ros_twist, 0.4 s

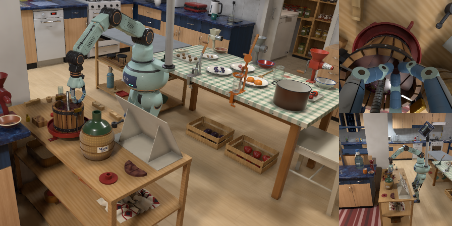R 609 156 200, 1 0 -100, -9 100 0, 8, tips 0 -12 146, 11 7 146, -10 5 146. Base. Camera 1507 1708 1021, -66 -61 -44, -70 71 8

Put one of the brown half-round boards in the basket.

twist: {linear: {x: 0.001, y: 0.000, z: 0.001}, angular: {x: 0.00, y: 0.00, z: 0.00}}
gripper: {position: 0.016}
thumb: {thumb_x: 0.000, thumb_y: -0.025, thumb_z: 0.008}
index: {index_x: 0.026, index_y: 0.018, index_z: 0.011}
middle: {middle_x: -0.025, middle_y: 0.013, middle_z: 0.011}
cmd_vel: {linear: {x: 0.000, y: 0.000}, angular: {z: 0.000}}
